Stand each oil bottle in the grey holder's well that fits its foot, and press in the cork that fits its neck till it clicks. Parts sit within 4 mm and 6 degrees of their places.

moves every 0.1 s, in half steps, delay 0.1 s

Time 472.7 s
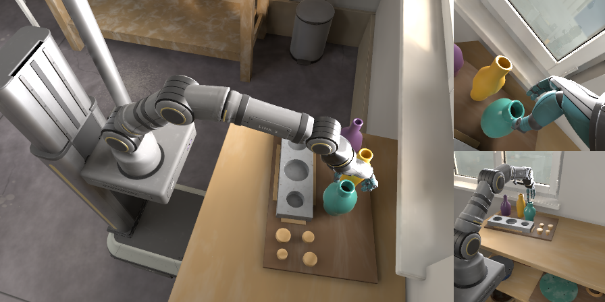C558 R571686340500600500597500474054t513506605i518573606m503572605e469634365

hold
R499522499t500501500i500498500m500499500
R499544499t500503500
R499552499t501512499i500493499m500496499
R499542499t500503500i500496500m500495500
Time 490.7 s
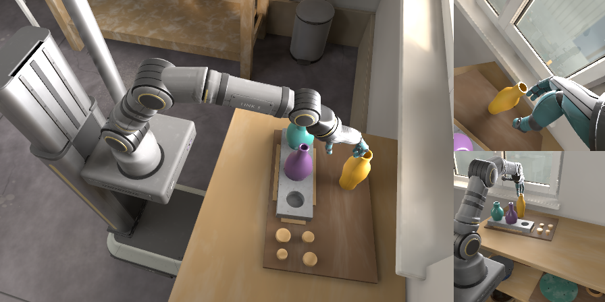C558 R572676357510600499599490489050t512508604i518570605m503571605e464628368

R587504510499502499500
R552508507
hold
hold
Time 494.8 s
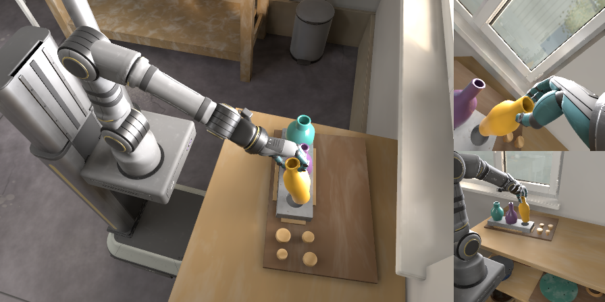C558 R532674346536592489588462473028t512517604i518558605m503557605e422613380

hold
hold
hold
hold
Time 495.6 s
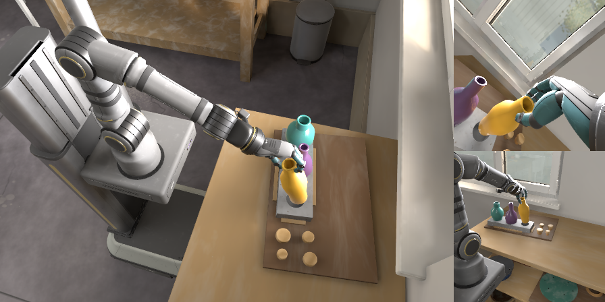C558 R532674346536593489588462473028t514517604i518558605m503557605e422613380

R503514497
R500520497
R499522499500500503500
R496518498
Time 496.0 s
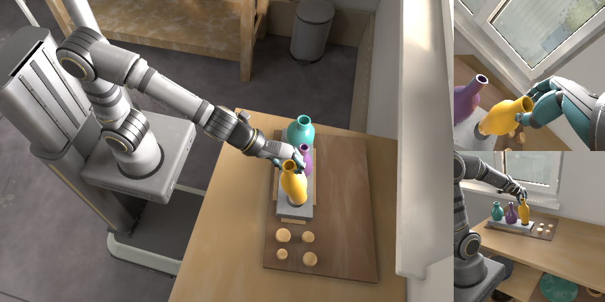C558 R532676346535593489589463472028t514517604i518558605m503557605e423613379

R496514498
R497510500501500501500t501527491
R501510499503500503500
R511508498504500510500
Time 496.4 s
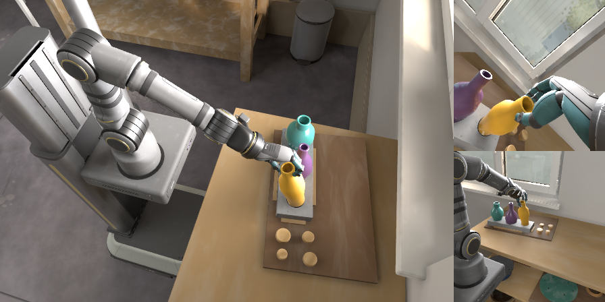C558 R531679346534593489589464472028t514517604i518558605m503557605e423613379

R522506494505500514500
R523504490505500517500
hold
R509498495
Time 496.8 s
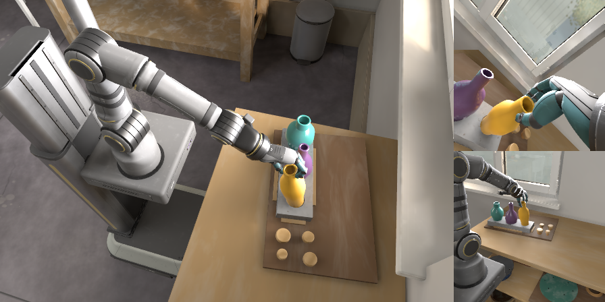C558 R534681345527596492592472472028t513517604i518558605m503557605e429613378

hold
hold
hold
R520502495505500512500
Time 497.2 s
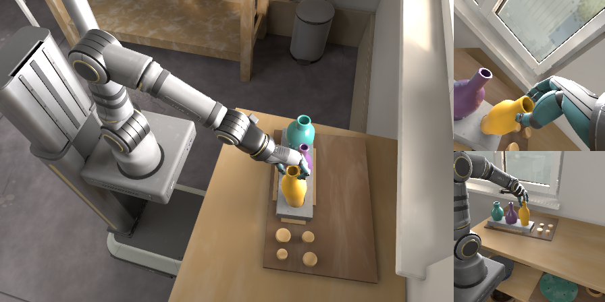C558 R535681345525596492592474472028t513517604i518558605m503557605e429613378

R539506489509500522500
R545510484510500526500
R538512485506502522500t502521494i499487496m501493497
R522508491504502513500t501507499i500495499m500498499
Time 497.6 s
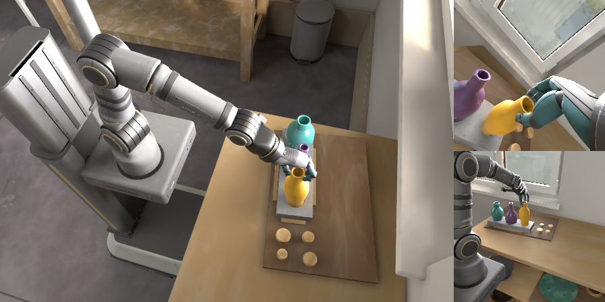C558 R540682343515599496594485471028t513517604i518558605m503557605e437615373

R510504496501500507500t500499500i500501500m500501500
Rt500499500i500501500m500501500
R501500499t500499500i500502500m500502500
Rt500499500i500502500m500502500
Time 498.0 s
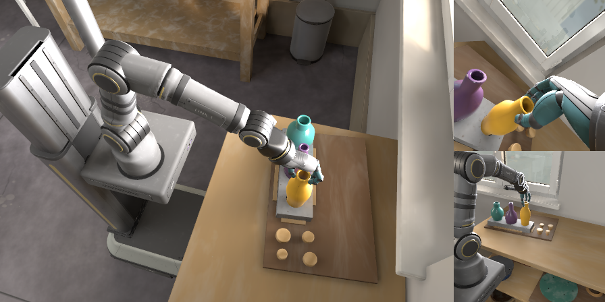C558 R541683343510599497595489471032t513515604i518560606m503558605e440615372

Rt500495500i500505500m500507500
Rt500494500i500508500m500509500
Rt500496500
hold
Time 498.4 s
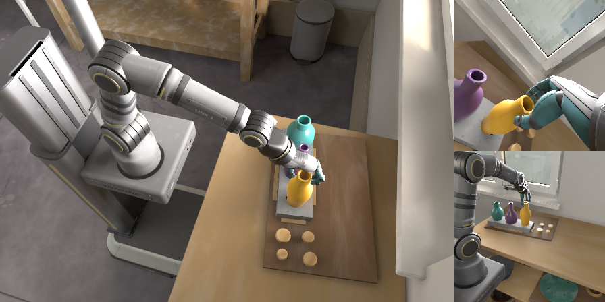C558 R541683343510599497595489471042t513511604i518565606m503565605e440615372

hold
R497496479501504501500t500498500i499502500m500502500
R495494456501508501500m500502500
R498514426501512504500t500499500
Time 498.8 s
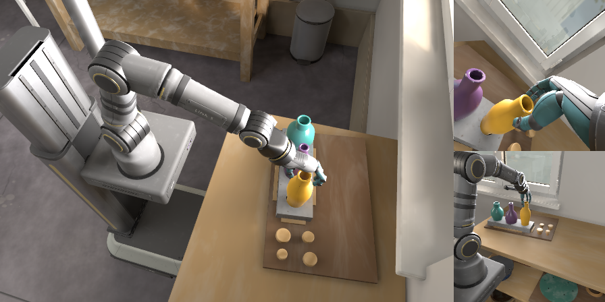C558 R541683340510599497595490469049t513508604i518570606m503570605e440616371

R504538408503516506500
R510564397504518507500
R513580394504518507500
R514588399503518506500
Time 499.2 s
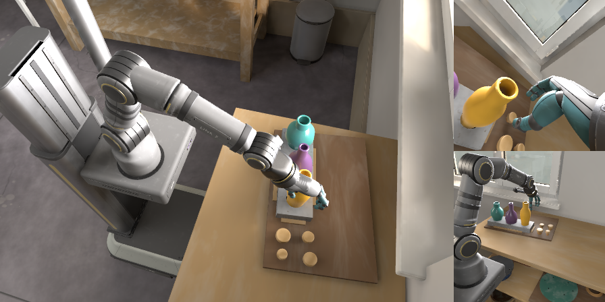C558 R542689328506600498592493462050t513508604i517571606m503570605e445618367

R515592400503518506500
R518592403503520506500
R518590406503520506500
R517576417503516506500
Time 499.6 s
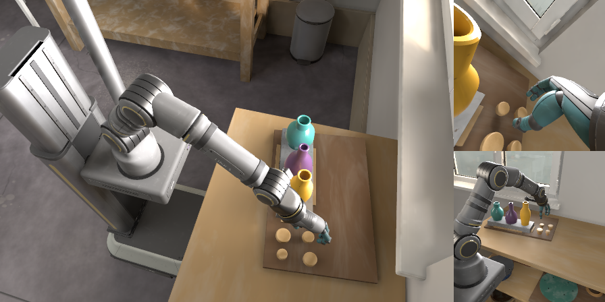C558 R545705310502600500587498451050t513508604i517571606m503570605e457627356

R514558434501512504500
R509536457500508503500
hold
hold
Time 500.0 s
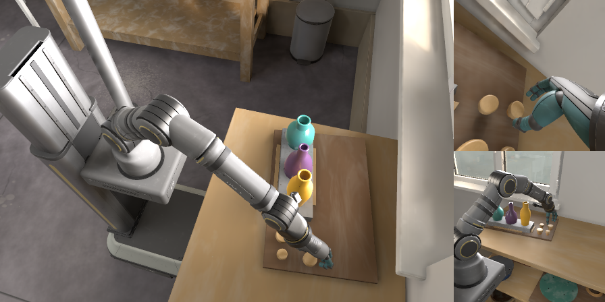C558 R547713301500600500584501446050t513508604i517571606m503570605e463634351

hold
hold
R500518500t500502500i500498500m500499500
R501534501t500505500m500498500
R501540501t500503500
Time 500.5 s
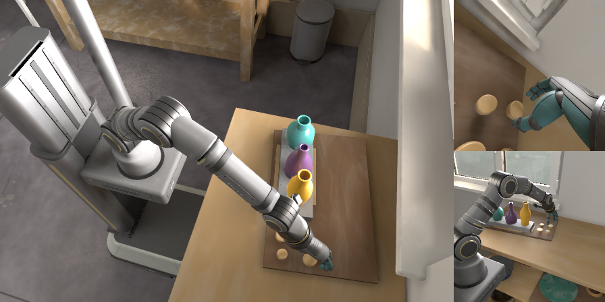C558 R547714301500600500584500446048t513509604i517570606m503570605e463635351

R500534500t500505500i500496500m500495500
R500520500t500504500i500495500m500495500
Rt500504500i500495500m500495500
R500504500t500504500i500494500m500495500
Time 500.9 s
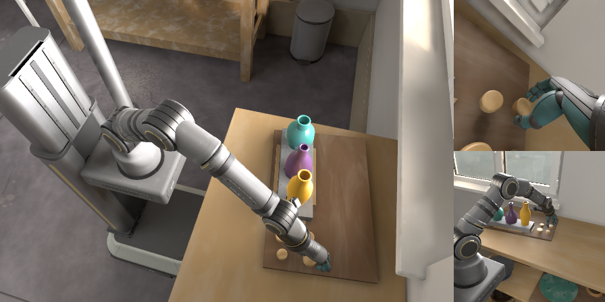C558 R547719301500600500584500446040t513513604i517566606m503566605e464636350

Rt500504500i500494500m500495500
Rt500504500i500494500m500495500
Rt500501500i500499500m500495500
Rt500499500m500494500
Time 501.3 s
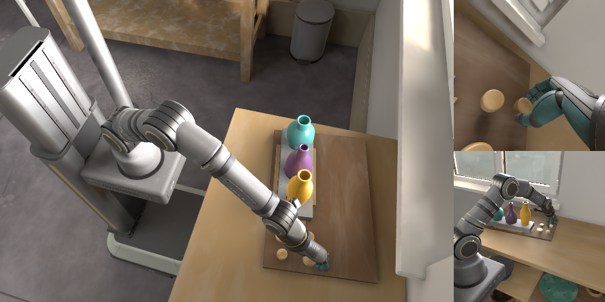C558 R547720301500600500584500446031t513517605i517560606m503560605e465636350

Rt500505499i500495499m500499499
Rt501513498i500490498m500498499
Rt501516496i500490497m500497498
Rt501515497i500491498
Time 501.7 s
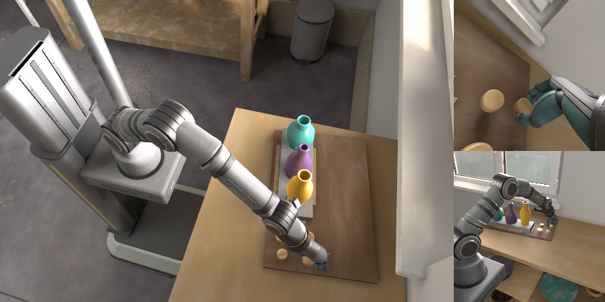C558 R547720301500600500584500446028t513517605i518558606m503558605e465636350

Ri500490498m501495499
R498488507
R498470518
R495440534
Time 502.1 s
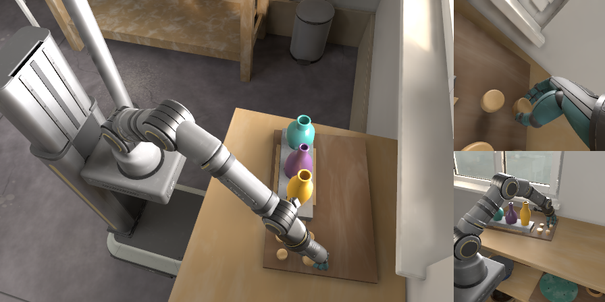C558 R547719302500600500584500446028t513518604i518558606m504558606e465636350

R493410549
R492390560t501515497i499489497m500495498
R492380566t501516496
R492376569t501518496i499488497
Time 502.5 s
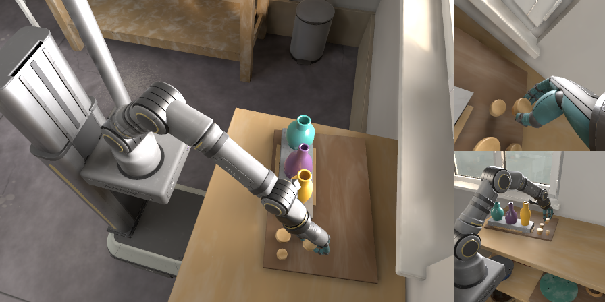C558 R546705309500600500584500446028t513518604i518558606m504558605e460629356

R490376570t502520495i499487496m500494498
R490378573
R490382579
R490392587
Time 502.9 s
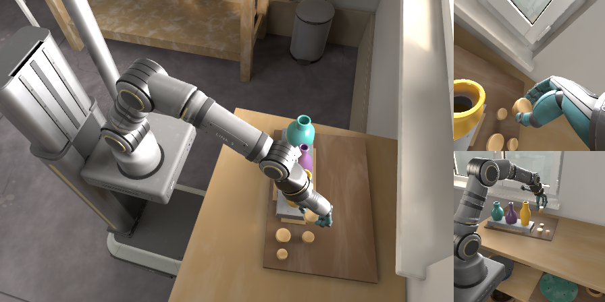C558 R544683323500600500584500446027t513518604i518558606m503557605e451620367

R489406599
R489434599
R489470590
R493494568500498500500
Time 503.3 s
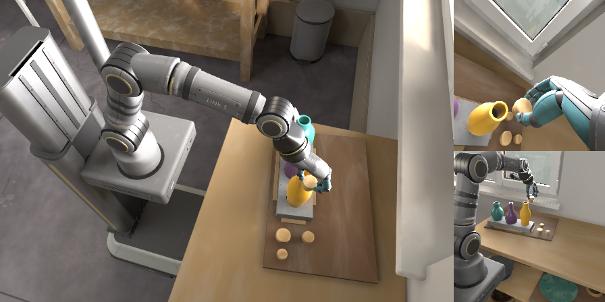C558 R542671338500600500584500446027t513518604i518558606m503557605e444617373

hold
hold
hold
hold
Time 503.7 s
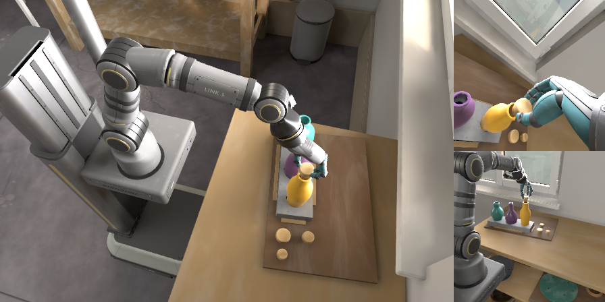C558 R542672343500600500585500447027t513518604i518558606m503557605e443616374

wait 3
R500504500501500499500
R500506500502500496500
R500510500
R500510497
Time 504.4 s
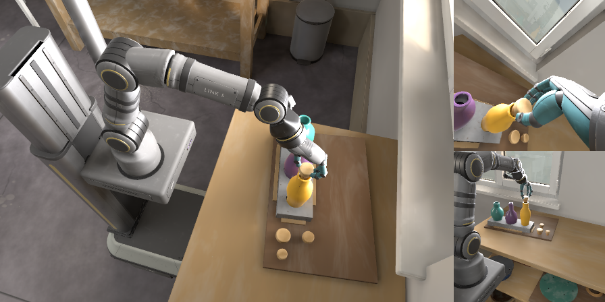C558 R542672343501600500585499447027t513518604i518558606m503557605e443616374

R500512497
R501510499
R500508500
hold
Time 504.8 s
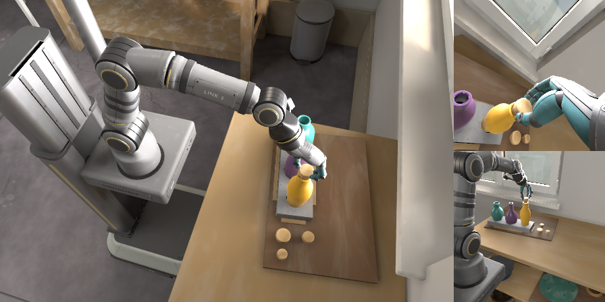C558 R542674343502600500585499447027t513518604i518558606m503557605e442616374

hold
hold
R500510497t503524493i499484495m500493497
R500522497t504530489i499480493m500490496
R500532497t504531488i499479492
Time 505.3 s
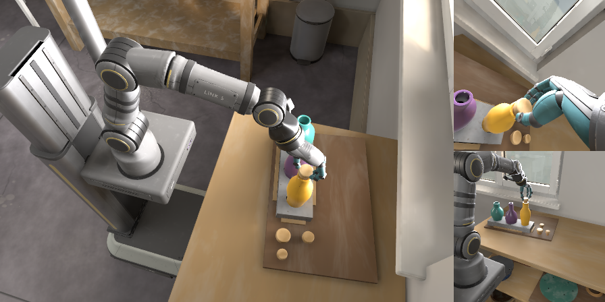C558 R542675343502600500585499447027t513518604i517558605m503557605e443616374

R500534500t504532488i499478492m501490496
R500532500
R500536500
R500536500t502531488i501478492m501489496
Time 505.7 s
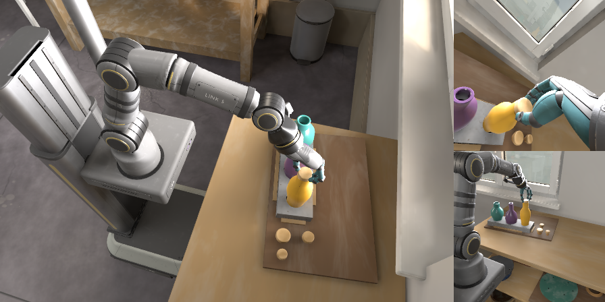C558 R542678343503600500585498447026t514519604i516558605m503557605e443616374

R501532499
R500520500
R500506500
R500496500
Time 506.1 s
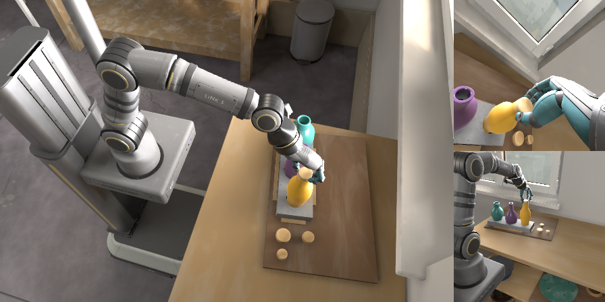C558 R542679343503600500585497447026t514518604i519557605m503557604e443616374

R500488500
R500488500
hold
hold
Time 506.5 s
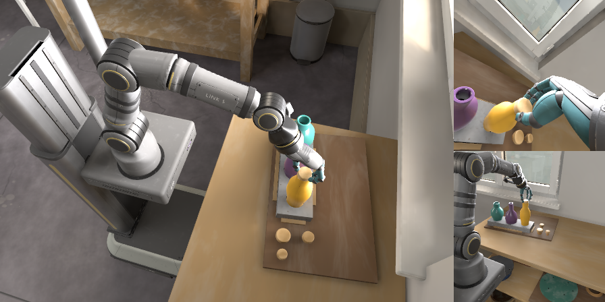C558 R542678343502600500585499447026t513518604i519557605m504557605e443616374

hold
hold
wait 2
R499502499
R499506499t503525493i498484495m500492498
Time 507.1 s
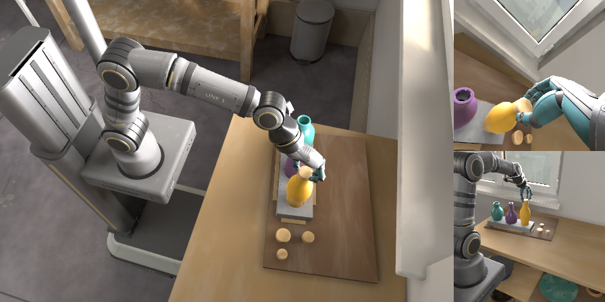C558 R542677343502600500585499447026t513518604i519557605m504557605e443616374

R499506499t501509499i499494499m500497500
R501506499t500499500i500501500m500501500
Ri501501500
Rt500499499i501502499m500502499
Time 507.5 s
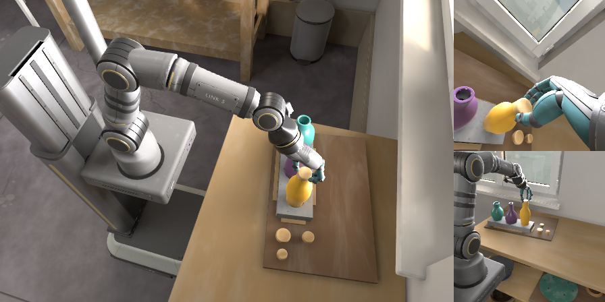C558 R542678343502600500585498447030t513516605i519559606m504558605e443616374

Rt500499500i500502500m500503500
Rt500496500i500505500m500506500
Rt500492500i499509500m500509500
Rt500493500
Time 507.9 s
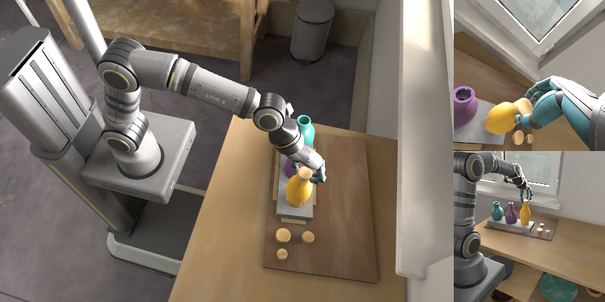C558 R542678343502600500585499447037t513513604i519563605m504563605e443616374

Rt500497500
Rt500501500
R495498488
R486496469500502500500
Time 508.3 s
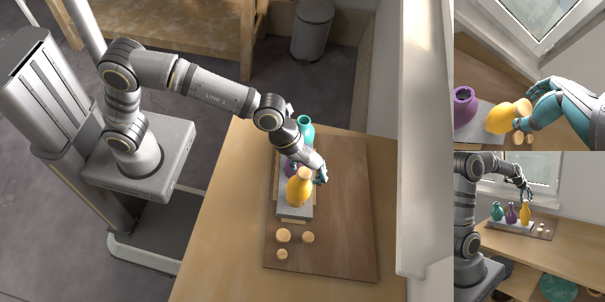C558 R542678343502600500585499447047t513509604i518569605m504568605e443616374

R478512445
R469538423500504500500t500501500i499499500
R465566407t500504500i499498500m500499500
R464584403500504503500t501513499i499492500m500496500
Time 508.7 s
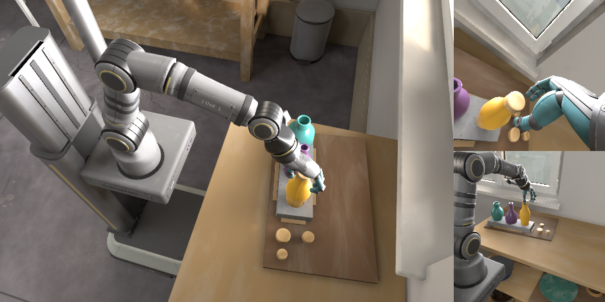C558 R539680336502600500584499446046t513510604i518569605m504569605e443616373

R466592405500504503500t500505500i500497500m500499500
R467598406500504503500t500498500i500501500
R468600408499506501500m500501500
R470602409
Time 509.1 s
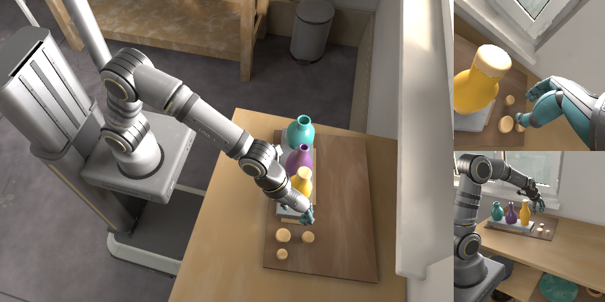C558 R533696319500600501583500444039t513515604i517565605m504567605e448619366

R473592419
R480578432500504500500
R487554453
hold
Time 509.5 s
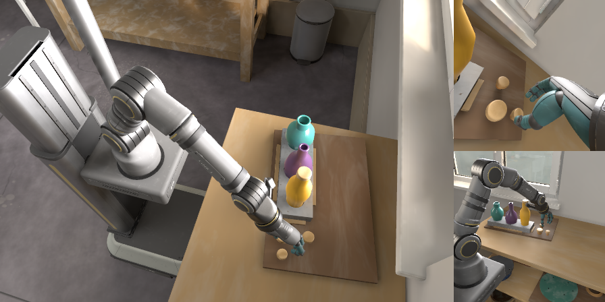C558 R529710307500600500582500442042t513512604i517567605m504567605e452623358

hold
hold
hold
R500504500t500501500
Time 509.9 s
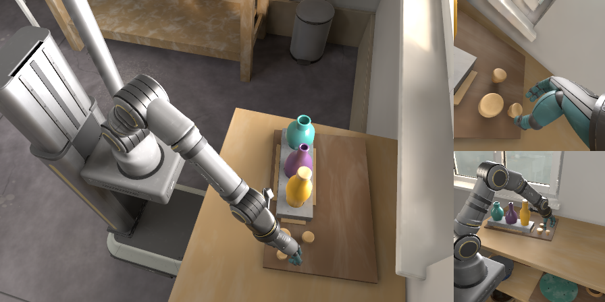C558 R529713305500600500581500442042t513512604i517567605m504567605e452624357

R500518500t500503500i500498500
R500534500t500508500i500495500m500498500
R500540500t500505500m500495500
R500534500t500504500i500495500
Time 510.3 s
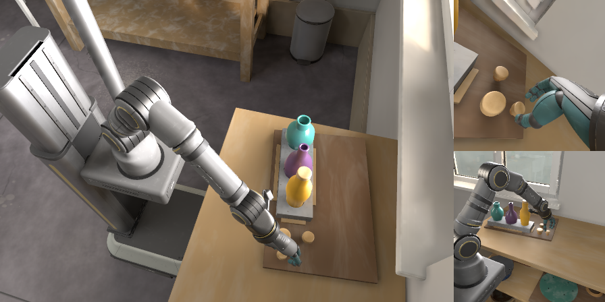C558 R529716305500600500581500442035t513517604i517564605m504566605e453625356

R500522500t500503500i500495500m500496500
Rt500503500i500495500m500496500
Rt500503500i500495500m500496500
Rt500504500i500495500m500496500
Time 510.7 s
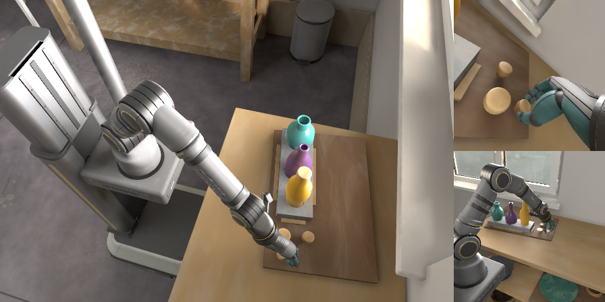C558 R529720305500600500581500442025t513520604i517557605m504560605e455626355

Rt500501500i501500500m500496500
R500500500t500499500i500501500m500496500
Rm500496500
Rm500496500
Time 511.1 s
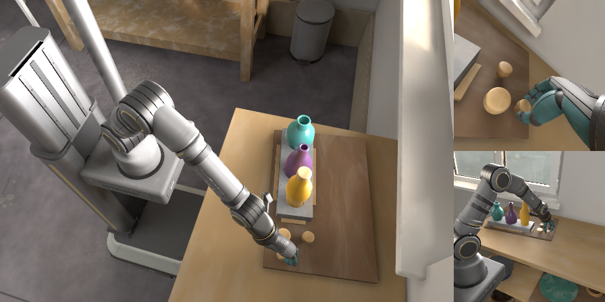C558 R529720305500600500581500442024t513520605i518557606m504556605e455626355

Rt500503500i500498500m499500500
Rt500508498i500494498m500499499
Rt500510498i500494498
Rt500509498i500494499m501497499
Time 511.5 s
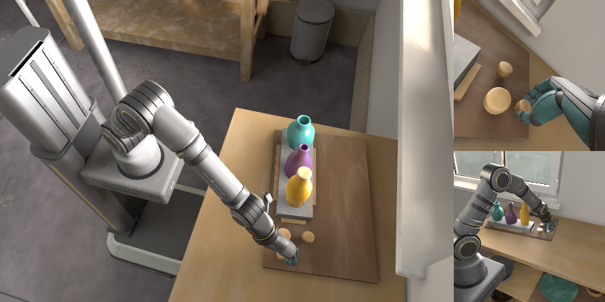C558 R529720305500600500581500442021t513522604i518556605m503555605e455626355

R498488504t501512497i500493498m500496499
R492468512500496500500t501512497i500492498
R484442530500494500500t501513496i499491497m500495498
R477418553500492500500t502514496
